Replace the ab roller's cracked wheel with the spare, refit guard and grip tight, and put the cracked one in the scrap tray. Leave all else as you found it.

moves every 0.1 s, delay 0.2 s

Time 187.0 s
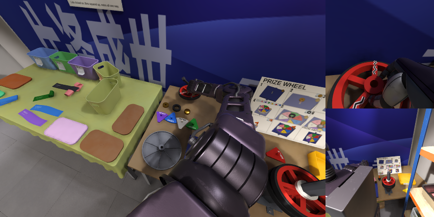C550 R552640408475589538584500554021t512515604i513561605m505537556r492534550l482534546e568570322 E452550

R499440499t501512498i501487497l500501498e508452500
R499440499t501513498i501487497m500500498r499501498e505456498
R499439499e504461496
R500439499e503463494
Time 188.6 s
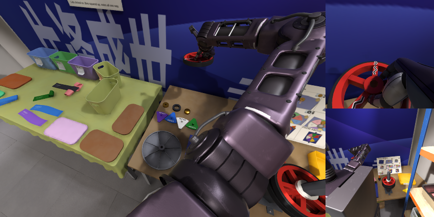C550 R550579401475589538584500554021t513516605i512560605m505537553r491536547l482535543e575527313 E452550

hold
hold
B500500499
B498500493
R499499498t500513497 B494500481
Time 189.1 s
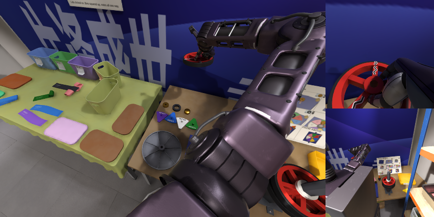C550 R550579401475589538584500554021t513516605i512560605m505537553r491536547l482535543e575527313 E452550

B490500467
B487500454
B484500444
B481500435
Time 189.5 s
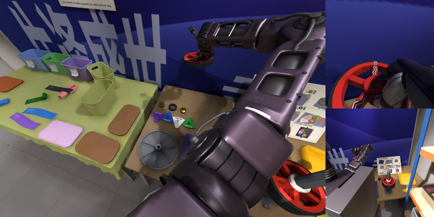C550 R550579401475589538584500554021t512516604i512560605m505537553r491536547l482535543e578527311 E452550

B479500429
B478500424
B477501424
B478501427
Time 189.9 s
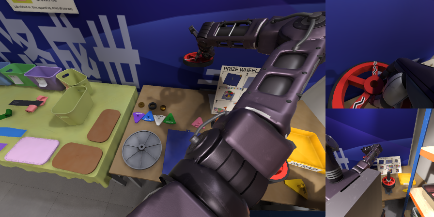C550 R550579401475589538584500554021t511516604i512561605m505537553r491536547l482535543e579527310 E452550

B480501430
B482500436
B484500446
B487500458
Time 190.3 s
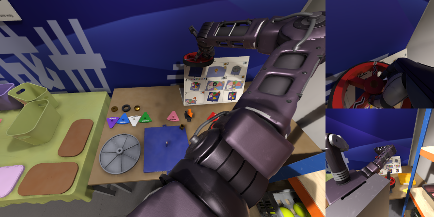C550 R550579401475589538584500554021t511516604i512561605m505537553r491536547l482535543e575527313 E452550

R498499500 B492500471
R497499500500501499500 B496500484
hold
hold
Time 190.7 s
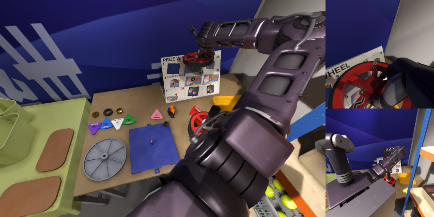C550 R550579401475589538584500554021t511516604i512561605m505537553r491536547l482535543e575527314 E452550

hold
hold
hold
R510506499500504500500
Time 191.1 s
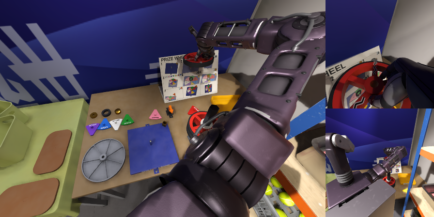C550 R550579401476589538584500554021t511516604i512561605m505537553r491536547l482535543e575527313 E452550

R521514499500508500500
R534523499500512500500
R542528499500515500500
R546532497500517500500
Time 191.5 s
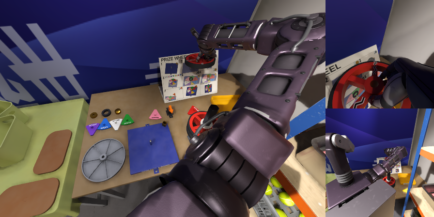C550 R556583401478589540588500548021t511516604i512560605m505537553r491536547l482535543e576528313 E452550

R546533494500518499500
R545533489500518499500
R543533486500518499500
R543533483500519499500
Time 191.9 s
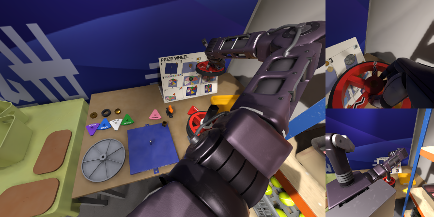C550 R577598399489589544597500523021t511516604i512560605m505537553r491536547l482535543e576532314 E452550

R542534480500519500500
R540535477500519500500
R538533474500519499500
R536533471500518499500
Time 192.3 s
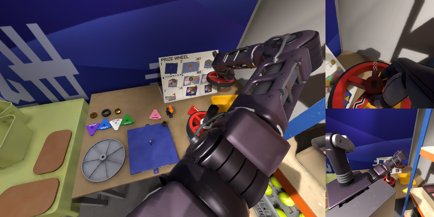C550 R595613392501589545600501497021t511516604i512561605m505537553r491536547l482535543e577537316 E452550

R534532469500518500500t502513498
R532533466500517500500
R529531466500516499500
R520528474499512499500
